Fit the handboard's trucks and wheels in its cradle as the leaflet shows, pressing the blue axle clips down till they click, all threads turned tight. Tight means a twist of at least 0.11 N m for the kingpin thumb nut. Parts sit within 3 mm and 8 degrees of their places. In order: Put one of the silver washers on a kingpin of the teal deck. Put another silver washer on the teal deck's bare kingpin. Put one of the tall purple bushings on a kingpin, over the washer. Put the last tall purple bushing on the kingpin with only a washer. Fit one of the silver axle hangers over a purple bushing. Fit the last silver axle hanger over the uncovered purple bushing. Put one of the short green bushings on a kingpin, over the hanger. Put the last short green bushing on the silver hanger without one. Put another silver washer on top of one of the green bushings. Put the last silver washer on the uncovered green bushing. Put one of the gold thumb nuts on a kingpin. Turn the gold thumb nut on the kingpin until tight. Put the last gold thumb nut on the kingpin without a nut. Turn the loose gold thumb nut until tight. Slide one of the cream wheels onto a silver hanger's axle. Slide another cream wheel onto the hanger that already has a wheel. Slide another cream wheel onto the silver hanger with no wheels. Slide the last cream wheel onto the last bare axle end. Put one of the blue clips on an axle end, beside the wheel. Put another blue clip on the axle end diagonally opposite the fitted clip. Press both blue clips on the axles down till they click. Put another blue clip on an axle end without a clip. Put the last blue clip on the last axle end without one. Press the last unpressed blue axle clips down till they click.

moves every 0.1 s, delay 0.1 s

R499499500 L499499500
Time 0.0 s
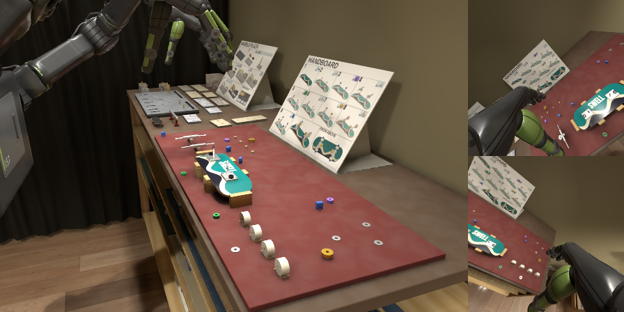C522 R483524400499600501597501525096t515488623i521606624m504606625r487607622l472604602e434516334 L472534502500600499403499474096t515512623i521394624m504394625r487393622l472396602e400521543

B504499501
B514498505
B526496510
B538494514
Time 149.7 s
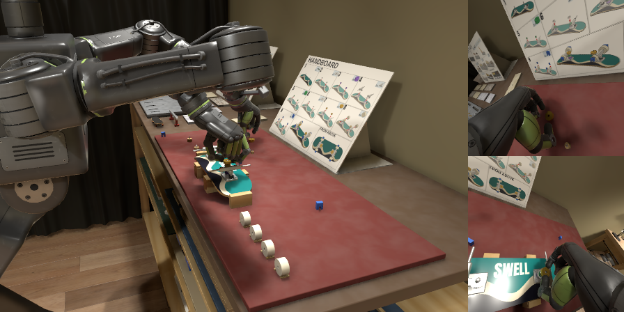C522 R496590458499600501591501457006t516532606i518562607m507545563r490543556l478542551e502519402 L512601546500600499452499412016t517475606i517431608m506457574r490460566l479461560e435524554

R499501500499553500500e486480538
R499500501499542500500e488485528
R500500501499528500500t502504499i501496499
R500500500t500501500i500499500
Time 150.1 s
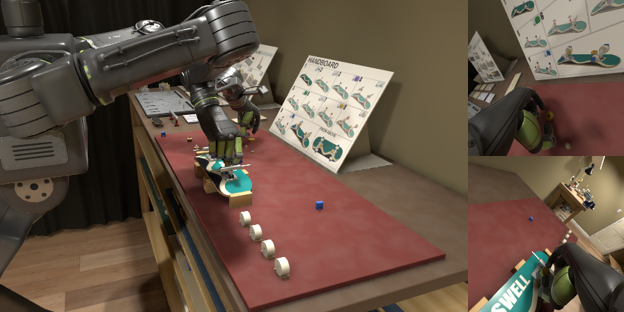C522 R496590459500600500549500413006t516532606i518563608m507545563r490543556l478542551e498513414 L512601546500600499452499412016t517475606i517431608m506457574r490460566l479461560e435524554

R500500500500498500500t500498500i500502500
R500500499500486501500t500497501
R499499498500473501500i500502500e500491491
R499498498500458500500t500498500
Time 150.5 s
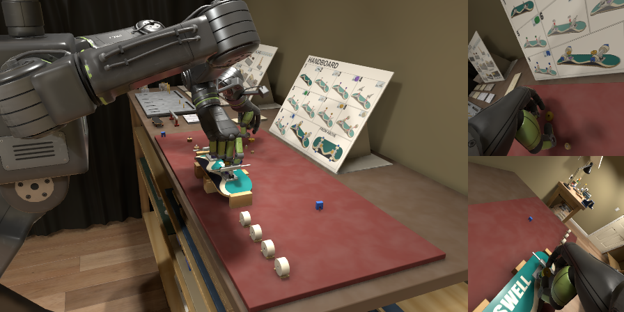C522 R496590459499600500564500423010t516530607i518565608m507545563r490543556l478542551e498511412 L512601547500600499452499412016t517475606i517431608m506457574r490460566l479461560e435524554

R499498498500448500500m500500501r500500501l500500501e502486475
R499499497500444500500t501499500m500499505r500497503l501498504
R500499497501444500500m500499506r500498506l500499503e504490457
R501499498501444501500m500500506r500500504l501498505
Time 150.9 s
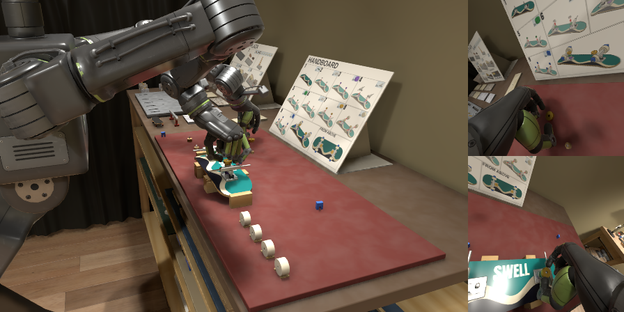C522 R496590459499600500600501503011t517528606i518565608m507544568r490540560l478540554e499506398 L512601546500600499452499412016t517475606i517431608m506457574r490460566l479461560e435524554

R501499499500443500500m500500506r500500503l500500503e501497445
R500500499500443500500i500501500m500499505r500500502l500500503
R500499499501446500500r500500502l500500502e494501449
R500499499501451501500r500500502
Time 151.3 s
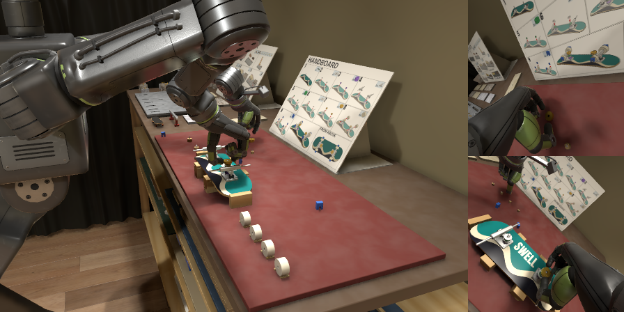C522 R497590458500600499566501575011t517528606i518566608m507543573r490541563l478540558e498506376 L512601546500600499452499412016t517475606i517431608m506457574r490460566l479461560e435524554

R501499500501455501500m500500501r500500502l501500501
R501499500501464501500r500500502l501500501e491484493
R501498500501475500500
R501498501501481500500r500499501l500499501
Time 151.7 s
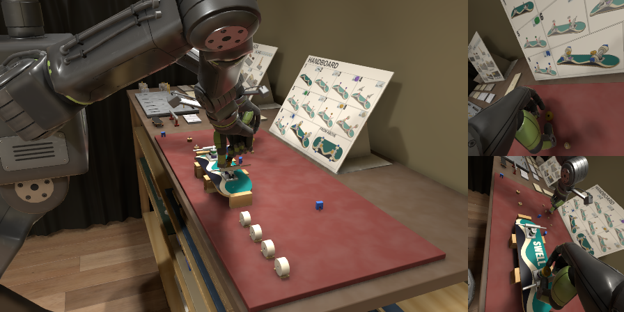C522 R497590458500600499527501596011t517528607i518566608m507543574r490541565l479540559e495500371 L512601546500600499452499412016t517475606i517431608m506457574r490460566l479461560e435524554

R501499500501482500500e498493506
R501499501501482500500e506514493
R500499500500482500500e511534482
R499500499500478500500e514551479
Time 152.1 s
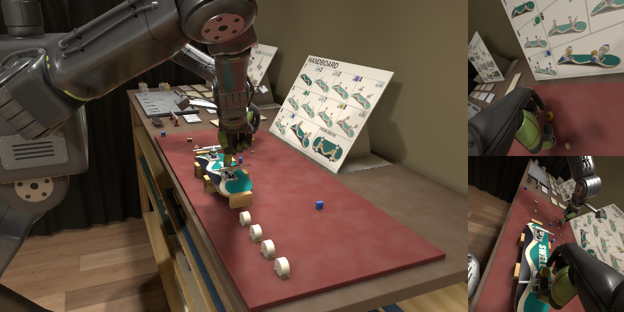C522 R497590459499600499500501600011t517528607i518566608m507543574r490540566l478539560e496504369 L512601546500600499452499412016t517475606i517431608m506457574r490460566l479461560e435524554

R499499499500471500500e514561483
R499499499500466500500e512560493
R499499500500461500500e511555509
R500499501500453500500
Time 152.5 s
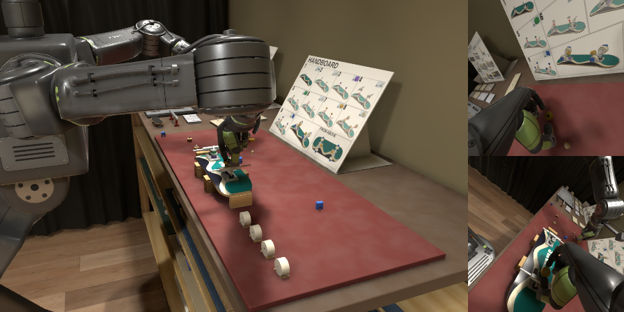C522 R497590459499600499446500584011t517528607i518566608m507543574r490540566l478539560e501528366 L512601546500600499452499412016t517475606i517431608m506457574r490460566l479461560e435524554

R499499501501447500500
R498499501501443500500e509512548
R498499501500447500500t501505500
R498499501500458500500
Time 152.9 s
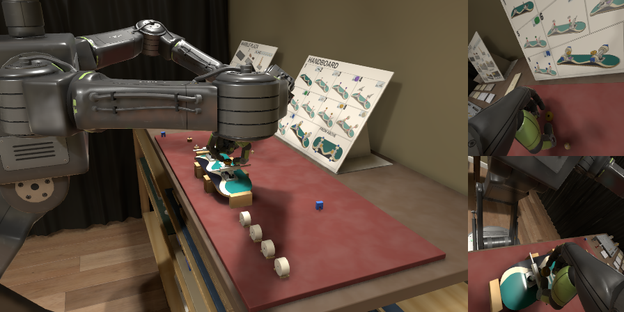C522 R497590459498600500405498530010t517529607i518566608m507543574r490540566l478539560e505535384 L512601546500600499452499412016t517475606i517431608m506457574r490460566l479461560e435524554

R498499500500471499500
R499499499499486499500t500502500
R499499499499496499500t500499499i500498499
Rt500501498i501496498m500500498r500501498l501501498
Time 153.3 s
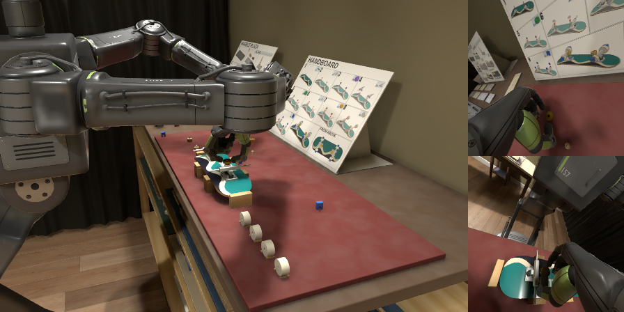C522 R497590459498600499400498504007t518532607i518566608m507543574r490540566l478539560e505536391 L512601546500600499452499412016t517475606i517431608m506457574r490460566l479461560e435524554

Ri501495498m500500497r500500497
R500499499500505499500i500497499m500500497r500500497l501501497e501495497
R500499499500515500500i500497500m500500497r500500497
R500500498500529500500t500503499m500500497r500500497l500500498
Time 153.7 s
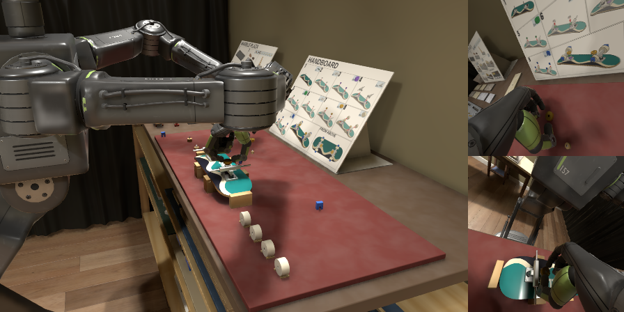C522 R497590459499600499401499514006t518532605i518563606m507543571r490540562l479540557e505535389 L512601547500600499452499412016t517475606i517431608m506457574r490460566l479461560e435524554

R500500497500543500500i500497500m500500497r500500497l500500498e498499460
R501500497500552500500t500504499m500500497r500501498l500500498
R500501497500555500500t501505499i501496499m500500497r500501498l500501498e491489453
R500501497500553500500t501505498m500501498l500501498
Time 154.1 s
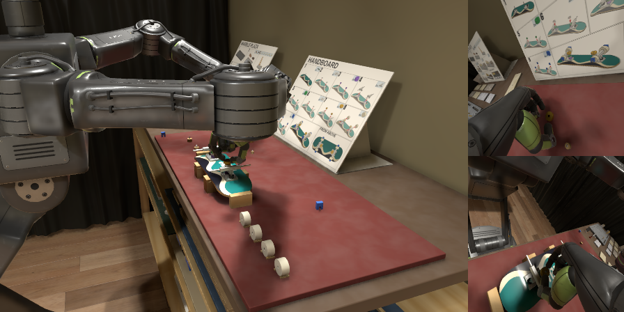C522 R497590459499600499434500575005t517532606i518563607m507543567r490541559l478540554e503532371 L512601546500600499452499412016t517475606i517431608m506457574r490460566l479461560e435524554

R500501498500544500500t501506498i501494498m500501498r500501498e491478473
R499501498500538500500m500501498l500501498
R499501498500535500500m500501498r500501498
R499501498500533500500
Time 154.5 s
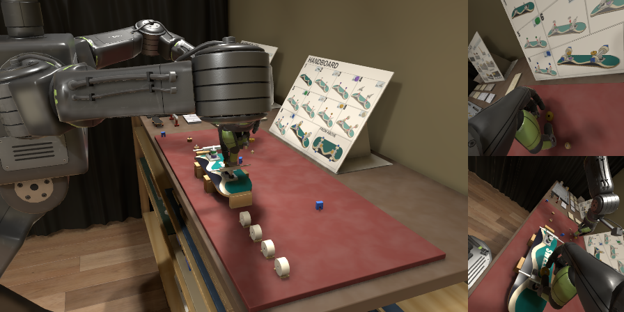C522 R497590459498600499494501600006t517533606i518563607m507545564r490542557l478542552e500522362 L512601546500600499452499412016t517475606i517431608m506457574r490460566l479461560e435524554

R498501498500531500500e497490497
R498501498500530499500e501511497
R499501498499532499500
R499501498499537500500
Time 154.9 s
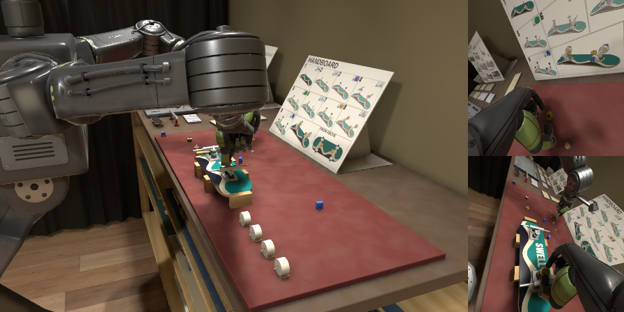C522 R497590458499600499534501594006t517533606i518563607m507545564r490542557l478542551e499523361 L512601546500600499452499412016t517475606i517431608m506457574r490460566l479461560e435524554

R499501499500540499500
R499501499500546499500
R499501499499551500500m500500499r500501499e511505546
R499501500499556500500
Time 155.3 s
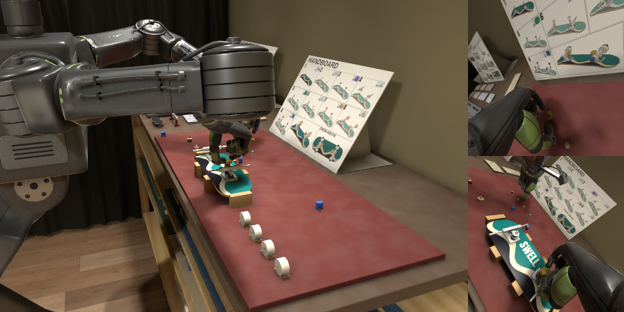C522 R497590458498600501589501545006t517532606i518563607m507545563r490543556l478542551e503525374 L512601546500600499452499412016t517475606i517431608m506457574r490460566l479461560e435524554

R499501500499557499500e506505563
R498501500498557499500e501495562
R498501500498557500500e494480559
R498501500498557500500e489475554
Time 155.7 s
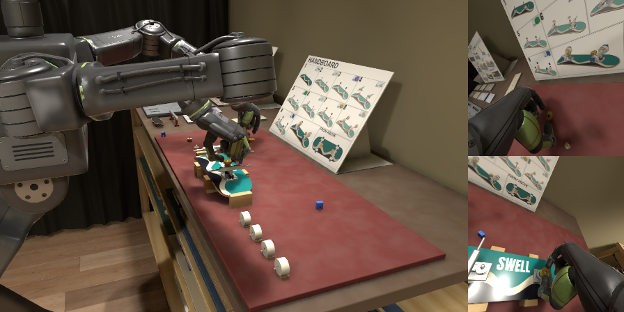C522 R496590458499600501596501473006t516532606i518562607m507545563r490543556l478542551e503522398 L512601546500600499452499412016t517475606i517431608m506457574r490460566l479461560e435524554

R499501500498557500500e487476545
R499501500499551500500e486478536
R499501500499539500500e489486524
R500501500500524500500t501503499i500497499e493493514
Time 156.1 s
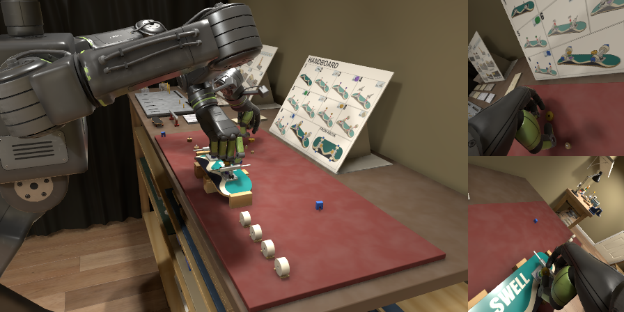C522 R496590459500600500551500414006t516532606i518563607m507545563r490543556l478542551e498513413 L512601547500600499452499412016t517475606i517431608m506457574r490460566l479461560e435524554

R500500500t500499500i500499500
R500500500500496500500t500497501i500502500
R499500499500483501500t500497500
R499499498499469501500i500502500
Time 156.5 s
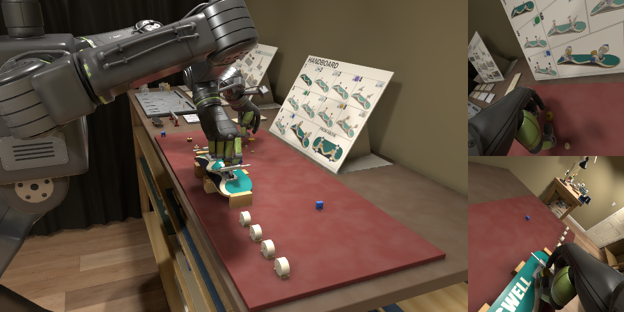C522 R496590459499600500561501421010t516529606i518564607m507545563r490543556l478542551e497511413 L512601547500600499452499412016t517475606i517431608m506457574r490460566l479461560e435524554

R499498498500456500500
R499498498500447500500m500500501r500500501e502485474
R500499497500444500500t501499500m500499505r500499502l500500503
R501499497501444500500m500498507r500498506l501498505e503489456
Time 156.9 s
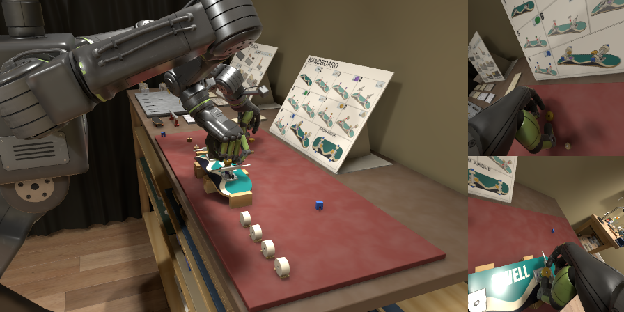C522 R496590459499600500597501476011t516529606i518565607m507545564r490543557l478542552e498506403 L512601547500600499452499412016t517475606i517431608m506457574r490460566l479461560e435524554

R501499498501444500500m500498508r500499504l501497504
R500499499501443500500i500501501m500500506r500497504l501498504
R500499499501443500500t500500501r500498503e497502444
R501499499501446500500m500501502r500499503
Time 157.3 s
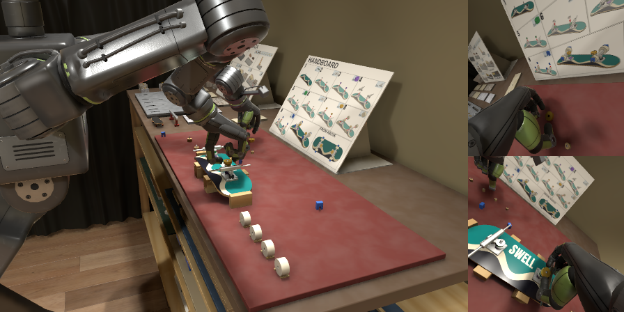C522 R497590458499600499582501557011t517528606i518566608m507544573r490539563l479539557e499505380 L512601546500600499452499412016t517475606i517431608m506457574r490460566l479461560e435524554

R501498499501452500500l500500502
R501499500500457500500r500500502e491487482
R501499500501467501500r500501502
R500498501501477501500
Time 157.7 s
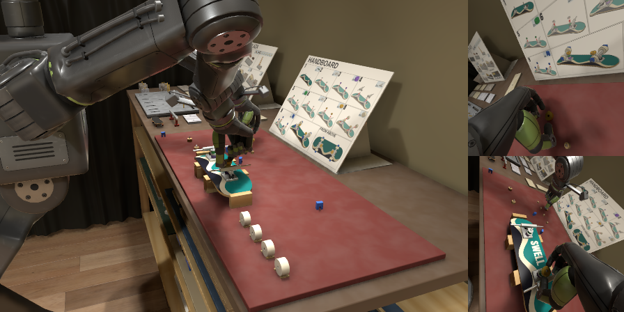C522 R497590458499600499533501594012t517528607i518566608m507544574r490540565l479539559e495501371 L512601546500600499452499412016t517475606i517431608m506457574r490460566l479461560e435524554

R500498500501482500500
R501499500500483500500e497492507
R501499500500483500500
R500500500500483500500e512534482
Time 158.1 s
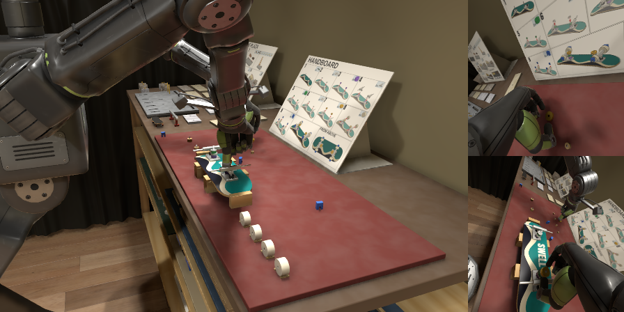C522 R497590459499600499504501600011t517528607i518566608m507544574r490540566l479539559e494498372 L512601546500600499452499412016t517475606i517431608m506457574r490460566l479461560e435524554

R499499500501479500500e515550476
R499499499501471500500e515562480
R499499499500465500500e513562491
R499500500500460500500e512557508
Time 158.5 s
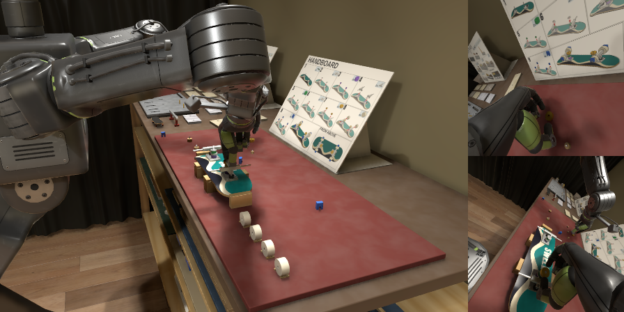C522 R497590459499600499461501592011t517528607i518566608m507544574r490540566l479539559e500522365 L512601546500600499452499412016t517475606i517431608m506457574r490460566l479461560e435524554

R499500501500453500500
R499499501501446500500
R498499501501443500500
R498499501500447500500t501505500
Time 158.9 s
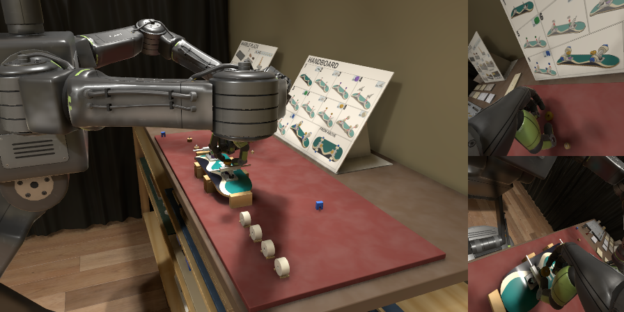C522 R497590459498600500408498538011t517528607i518566608m507544574r490540566l479539559e504535379 L512601546500600499452499412016t517475606i517431608m506457574r490460566l479461560e435523554

R498499500500458499500e503501541
R498499500500471499500
R499498499499486499500
Rt500498499i500498499
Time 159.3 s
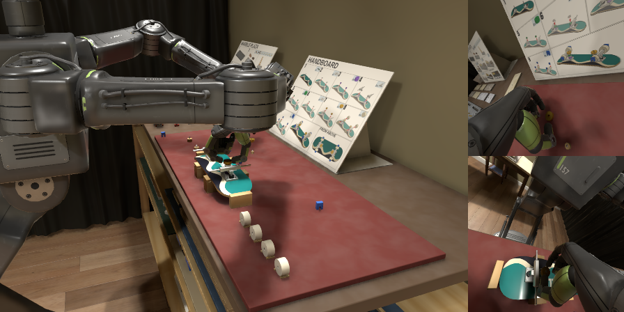C522 R496590459498600500400498504007t518532607i518566608m507544574r490540566l479539559e505535391 L512601546500600499452499412016t517475606i517431608m506457574r490460566l479461560e435524554

Rt499501498i500495498m500500498r500500498l500500498
Rt500502498i501495498m500500497r500500497l501500497
Rt500502499m500500497
Rt500502499m500500497r500500497l501500497
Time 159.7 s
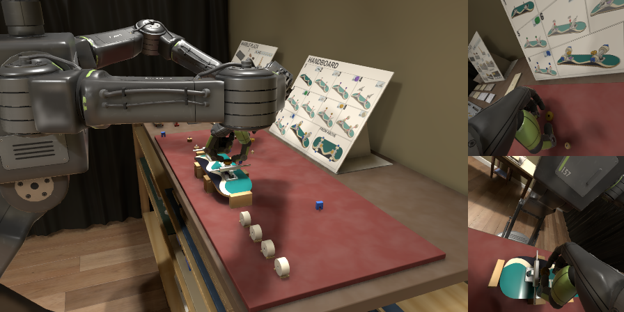C522 R496590459499600499400499504006t518532606i518563607m507544571r490540563l479539557e505535391 L512601546500600499452499412016t517475606i517431608m506457574r490460566l479461560e435524554

R500500499500504500500t500503499i500496499m500500497r500500497
R500500498500515500500t500504499i500495499m500500497l500501498
R500500498500529500500t500505498m500500497r500500497l500501498e500498473
R500501498500543499500t501506498i501494498m500500497
